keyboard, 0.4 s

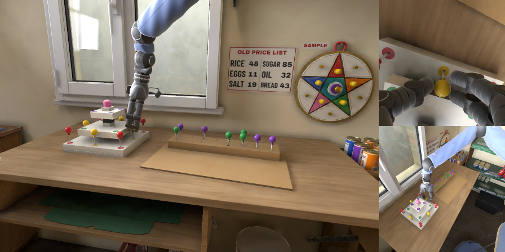R -219 256 935, -20 98 -2, 7 -1 -100, 23, tips 0 -23 177, 15 21 178, -15 22 178. Base. Camera 1196, 1 26 96, 100 -2 0

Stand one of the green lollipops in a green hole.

> d18 r38 s1 q2 l1
